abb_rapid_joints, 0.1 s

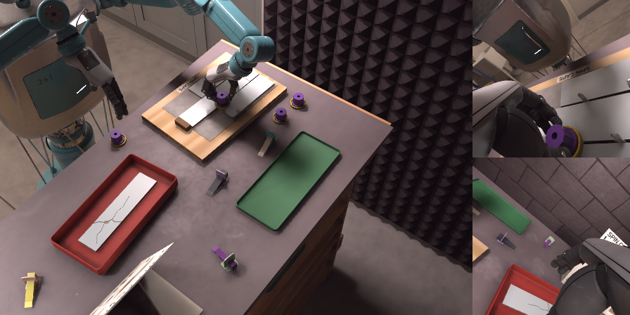R joints 129 18 -80 96 -98 98 -103, 509 -28 249, 0 0 -100, 100 0 0, 96, tips 15 -12 123, 21 106 124, 4 106 125. L joints 116 28 -121 42 144 -109 -130, 551 287 63, 0 0 -100, 80 60 0, 26, tips 14 -26 124, 24 -66 125, 6 -66 125. Torso joints 225. Base. Camera 1367 -391 1130, -46 41 -79, 69 72 -3
T_ROB_R: MoveAbsJ [129.0,17.7,-80.0,95.9,-98.4,97.8,-103.1], vmax, fine, tool0;
T_ROB_R: g_MoveTo 96.0;
T_ROB_R: Set_thumb [15.0,-12.0,123.1];
T_ROB_R: Set_index [21.2,105.6,124.3];
T_ROB_R: Set_middle [4.0,106.3,125.3];
T_ROB_L: MoveAbsJ [115.8,27.7,-121.2,42.5,144.1,-108.9,-130.3], vmax, fine, tool0;
T_ROB_L: g_MoveTo 25.7;
T_ROB_L: Set_thumb [14.4,-25.6,124.2];
T_ROB_L: Set_index [24.0,-66.1,125.1];
T_ROB_L: Set_middle [6.3,-66.3,124.8];
Set_torso [224.8];
Set_base [0.0,0.0,0.0];

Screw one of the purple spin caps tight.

T_ROB_R: MoveAbsJ [129.1,17.7,-79.9,95.9,-98.3,98.0,-103.2], vmax, fine, tool0;
T_ROB_L: MoveAbsJ [117.5,40.2,-115.2,57.7,144.3,-92.5,-102.5], vmax, fine, tool0;
T_ROB_L: g_MoveTo 29.9;
T_ROB_L: Set_thumb [15.5,-23.6,124.2];
T_ROB_L: Set_index [24.0,-68.6,125.1];
T_ROB_L: Set_middle [6.3,-68.4,124.9];
Set_base [0.1,0.0,0.0];
